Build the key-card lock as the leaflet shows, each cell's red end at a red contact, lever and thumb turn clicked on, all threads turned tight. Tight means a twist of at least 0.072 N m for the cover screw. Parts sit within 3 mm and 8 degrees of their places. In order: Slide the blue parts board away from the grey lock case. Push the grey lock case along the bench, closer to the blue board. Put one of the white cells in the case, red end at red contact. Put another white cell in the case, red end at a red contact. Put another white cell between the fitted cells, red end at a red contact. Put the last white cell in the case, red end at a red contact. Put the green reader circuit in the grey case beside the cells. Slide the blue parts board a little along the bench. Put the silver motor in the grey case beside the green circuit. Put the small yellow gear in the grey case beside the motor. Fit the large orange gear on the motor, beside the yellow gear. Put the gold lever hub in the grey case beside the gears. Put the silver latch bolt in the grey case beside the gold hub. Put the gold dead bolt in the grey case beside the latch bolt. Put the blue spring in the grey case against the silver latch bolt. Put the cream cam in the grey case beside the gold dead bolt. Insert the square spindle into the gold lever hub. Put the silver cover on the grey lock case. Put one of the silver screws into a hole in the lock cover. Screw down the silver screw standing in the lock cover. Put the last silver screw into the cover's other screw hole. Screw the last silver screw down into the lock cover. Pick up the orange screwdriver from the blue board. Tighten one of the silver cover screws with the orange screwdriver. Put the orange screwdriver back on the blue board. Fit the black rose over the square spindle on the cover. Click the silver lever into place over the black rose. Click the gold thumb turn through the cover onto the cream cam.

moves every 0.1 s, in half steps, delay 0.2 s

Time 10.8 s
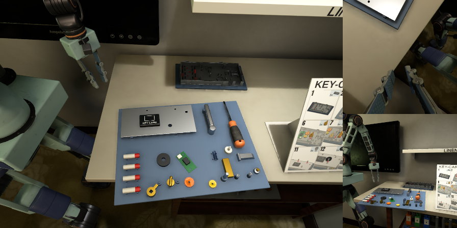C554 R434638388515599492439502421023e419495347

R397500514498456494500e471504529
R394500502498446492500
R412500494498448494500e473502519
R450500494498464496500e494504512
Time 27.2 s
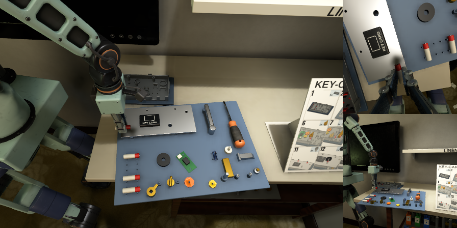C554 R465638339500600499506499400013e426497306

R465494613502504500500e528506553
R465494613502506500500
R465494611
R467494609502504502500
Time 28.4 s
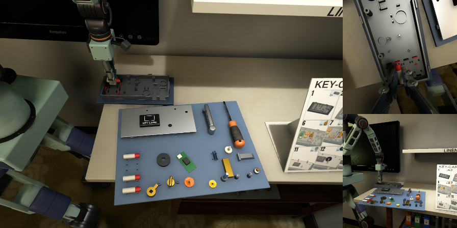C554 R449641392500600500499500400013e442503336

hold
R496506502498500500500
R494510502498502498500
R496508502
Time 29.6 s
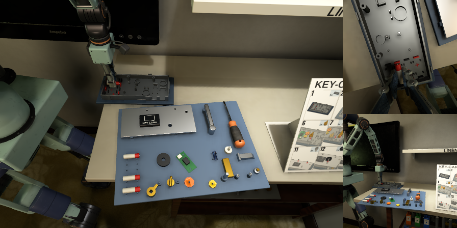C554 R448644392501600499498499400013e443505340

R500506500500500500510
R500506500500500500505
hold
hold
hold
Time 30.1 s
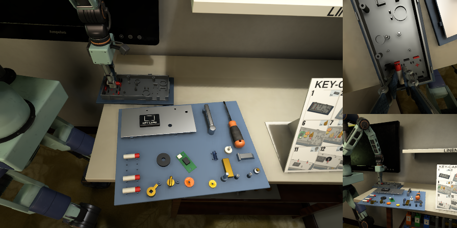C554 R448645392501600499498499400019e443505340

R500500500
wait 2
R500484500
R500470500
R502472498
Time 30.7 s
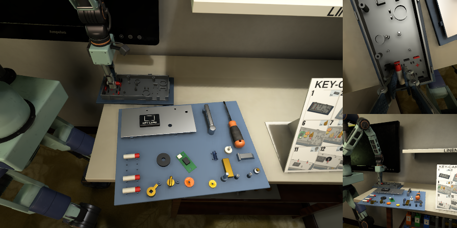C554 R448645392501600499498499400018e443505340

R504484498502498502500
hold
R500498500
hold
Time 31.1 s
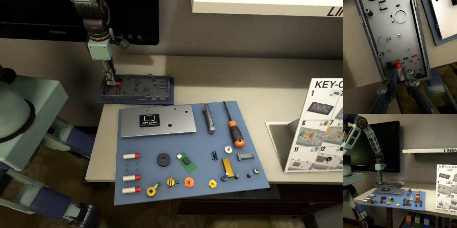C554 R449640392500600500499500400018e440503337

R500500500500500500482
hold
hold
hold
hold
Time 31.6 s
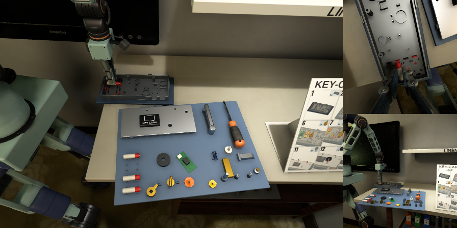C554 R448640392500600500499500400010e440502336

hold
R500502500
R500506500
R500512500
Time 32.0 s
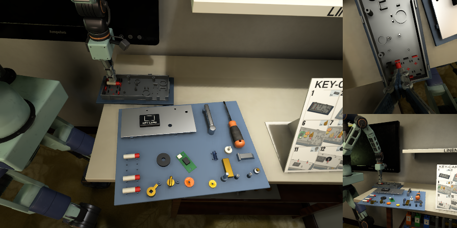C554 R448640392500600500499500400000e441503336

R500518500
R498524500
R498530500
R498530500
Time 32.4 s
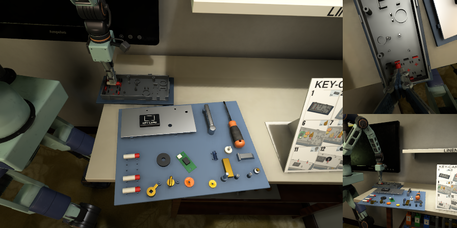C554 R449642392500600500499500400000e442503338

R500532500
R500534500
hold
hold
R500510500
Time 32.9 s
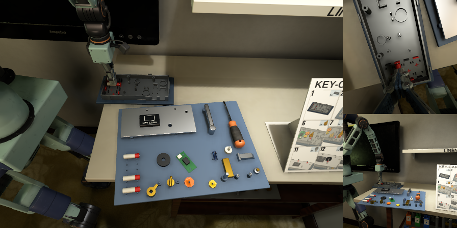C554 R448643392501600500499500400000e442504339

R500484498500502502517e495494480
R505454486
R509436468500498502500
R517458439
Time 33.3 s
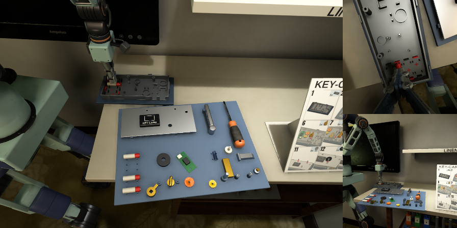C554 R449640392500600500498500400000e442504337

R526486409500498504500
R531498391500496506500
R533498387500496506500e477494427
R533500383498496506500
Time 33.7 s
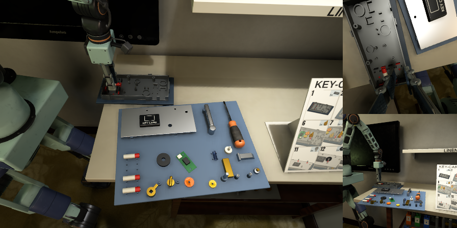C554 R453633376498600500500500400023e433497324

R533500381498496506500
R533500383498496506500
R533500381498496506500e480508439
R533500381498496504500e483512439
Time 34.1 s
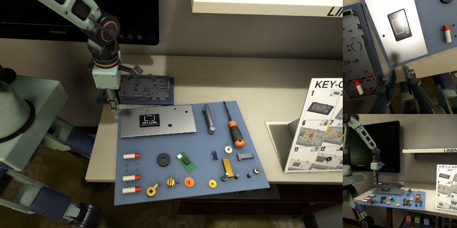C554 R460633350493600501503501400023e427497308

R533500383496496504500e486514443
R535498381496496506500
R535500381498496506500
R533500383498496504500
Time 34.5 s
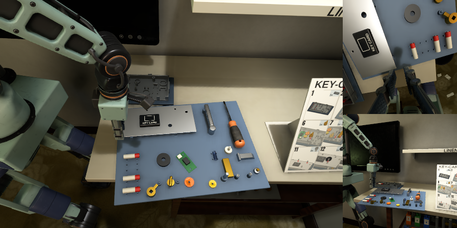C554 R467632324488599500507501400023e423499294

R533500383496496504500
R530500395496496504500e502526456
R526502415496498504500e506526460
R516514445496498502500e511522474
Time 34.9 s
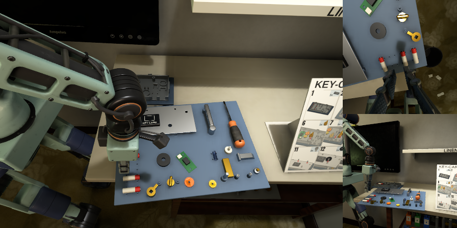C554 R474632299484599500509501400023e421504282

R509524474
R504518492498500500500
hold
hold
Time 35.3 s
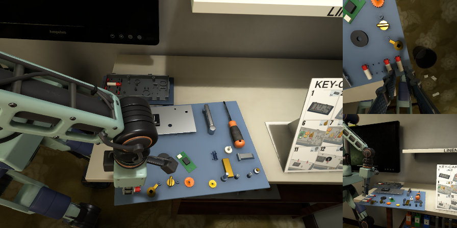C554 R476635289483598498511500401023e423509275

hold
hold
R500514500
R500528502
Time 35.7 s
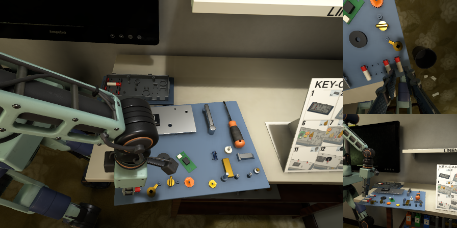C554 R477636289483598498511500401023e424510275

R498540502
R498540500
R500530500
R500516500
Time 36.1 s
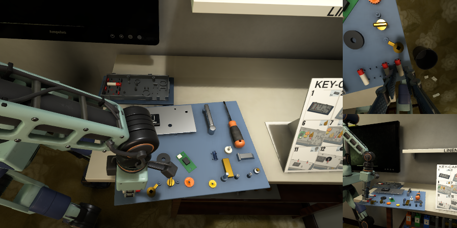C554 R476642289483598498510500401023e427512274

R500506500
R500502500
hold
R500500500500500500487
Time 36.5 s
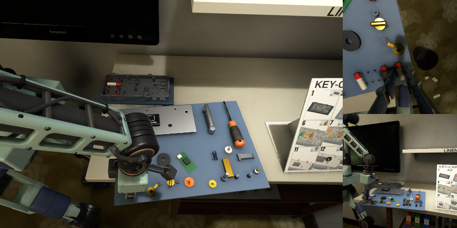C554 R476646289483598498511500401023e429514273

hold
hold
hold
hold
R500500500500500500496
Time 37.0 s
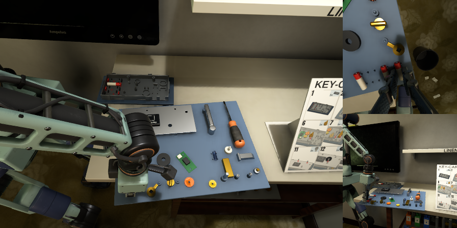C554 R476646289483598498511500401014e429514273

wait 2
R500476500
R500456504
R495464524
R488484548e497486518
R483494579500502500500e509486526
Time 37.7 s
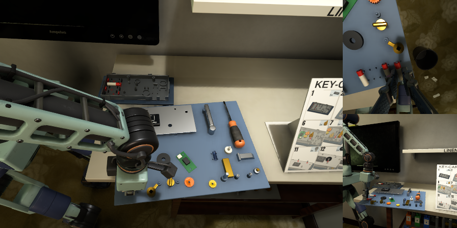C554 R476641289483599498511500401014e427511275

R478494603500506500500e516482541
R475492617e520480549
R473492619502504500500
R473494619502506500500
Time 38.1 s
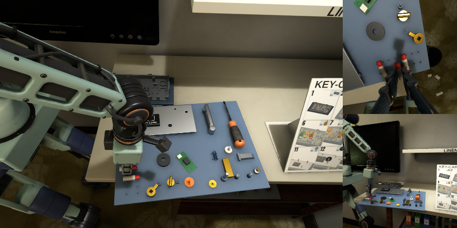C554 R473638305483599497508499400014e428507282

R473494621502506502500
R473494621502504502500e532498547
R469494617502504500500e528498547
R461492616502506500500e524496553
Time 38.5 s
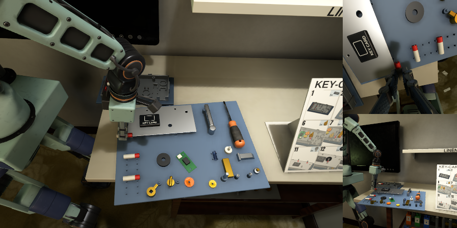C554 R467637332483599498505498400014e433504295

R455492614502506500500
R451494612502504500500
R451494610502504502500
R458494594502504502500
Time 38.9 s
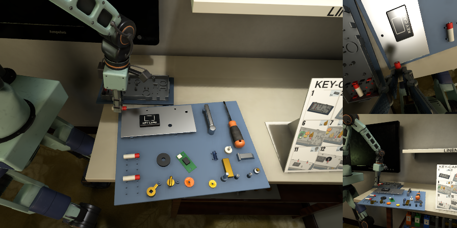C554 R459635358484599498501498400014e439503307

R467500573502504500500e518508539
R480518541
R491532518
R498524504
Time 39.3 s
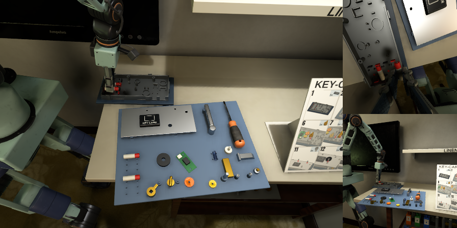C554 R450634378484599498499498400014e443503320

R502508500502500500500
hold
R500500500
hold
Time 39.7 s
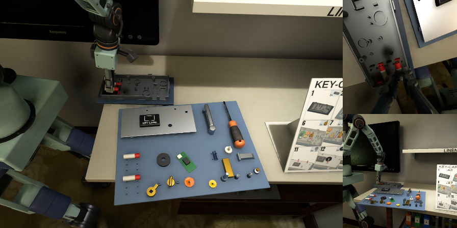C554 R449639380483599499498499400013e447506323

R496506500
R492512500500502500500
R494510502
R498506500
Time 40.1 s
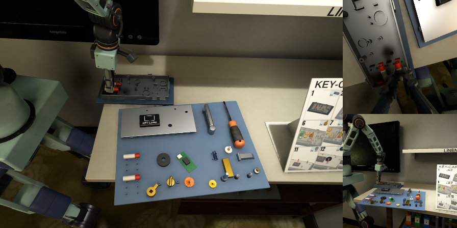C554 R448639380483599500498499400013e447506323

R500506500
R500508500
R502508500
R500506500
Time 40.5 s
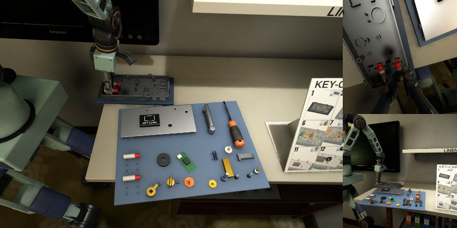C554 R448641381483599500497499400013e448506324

hold
R500502500
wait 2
R500502500500500500510
R500502500500500500504
